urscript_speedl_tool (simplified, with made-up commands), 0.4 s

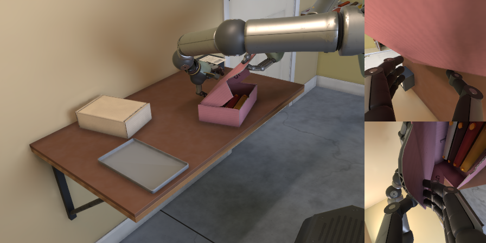R 198 498 1267, -91 35 -24, 40 89 -22, 0, tips 0 -14 143, 23 2 146, 0 1 145, -23 1 143. L 68 602 1359, 44 69 58, -50 72 -47, 89, tips 0 55 145, 23 -53 147, 0 -53 147, -23 -53 147. Base. Camera 695, -4 49 87, 100 8 0

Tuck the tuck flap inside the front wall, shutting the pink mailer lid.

right: speedl(in_tool([0.009, 0.019, 0.006, 0.54, 0.00, -0.45]), a=5)
right: rq_move(255)
right: set_thumb([0.000, 0.000, 0.000])
right: set_index([0.000, -0.003, -0.002])
right: set_middle([0.000, 0.000, 0.000])
right: set_ring([0.000, 0.006, 0.006])
left: speedl(in_tool([0.001, -0.001, -0.002, 0.02, -0.02, -0.06]), a=5)
left: rq_move(73)
left: set_thumb([0.000, 0.000, 0.000])
left: set_index([0.000, 0.000, 0.000])
left: set_middle([0.000, 0.000, 0.000])
left: set_ring([0.000, 0.000, 0.000])
set_base([0.000, 0.000, 0.000])
